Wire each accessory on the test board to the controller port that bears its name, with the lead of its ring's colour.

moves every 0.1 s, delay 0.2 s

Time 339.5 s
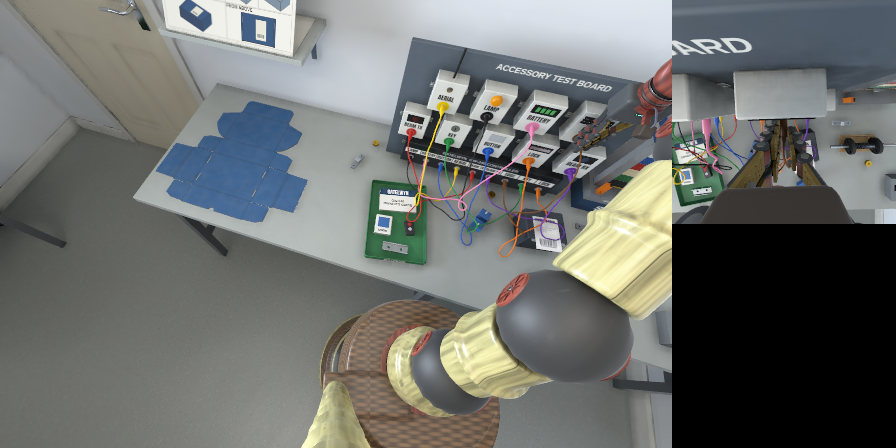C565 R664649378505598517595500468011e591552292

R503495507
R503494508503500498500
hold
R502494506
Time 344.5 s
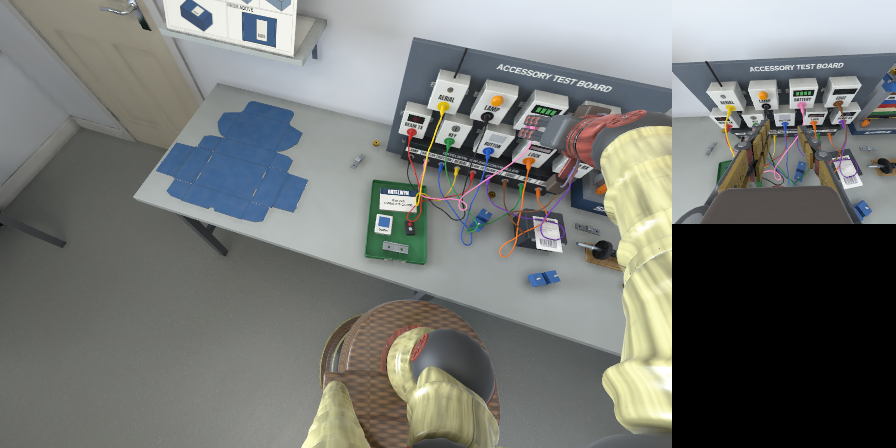C564 R609616358524565572595500468045e534538228

hold
hold
hold
hold
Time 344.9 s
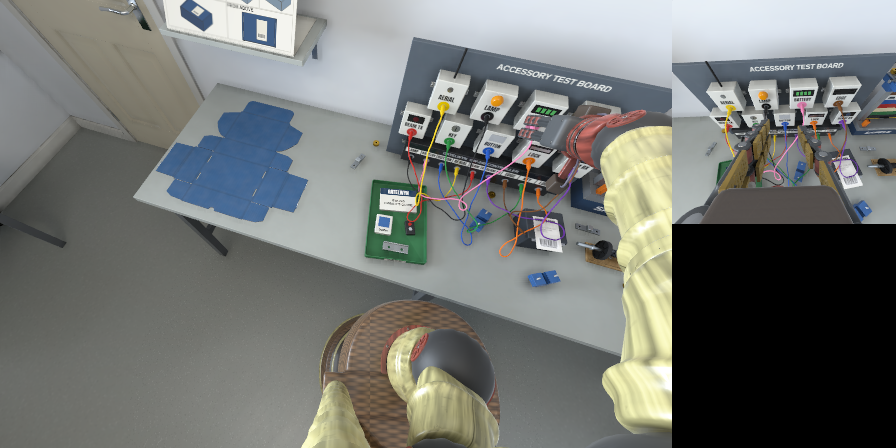C564 R609616358524565572595500468045e534538228

done
